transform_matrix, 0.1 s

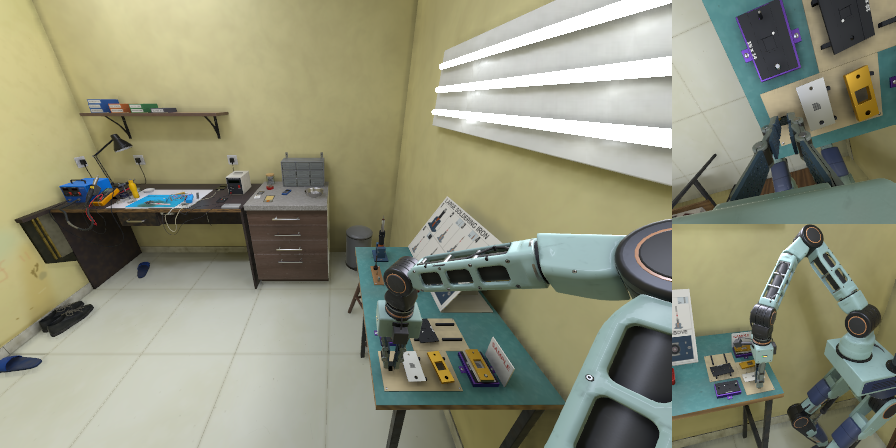R 425 -12 840, 0 -1 -100, -7 -100 1, 14. Base. Camera 11 135 1453, 89 0 -45, 0 -100 0
matrix: 0.997 -0.071 0.003 0.425 -0.071 -0.997 -0.009 -0.012 0.004 0.008 -1.000 0.840; gripper: 0.014
base: 0.000 0.000 0.000

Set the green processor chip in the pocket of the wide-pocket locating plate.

matrix: 0.953 -0.304 0.001 0.441 -0.304 -0.953 -0.009 -0.014 0.004 0.008 -1.000 0.854; gripper: 0.011
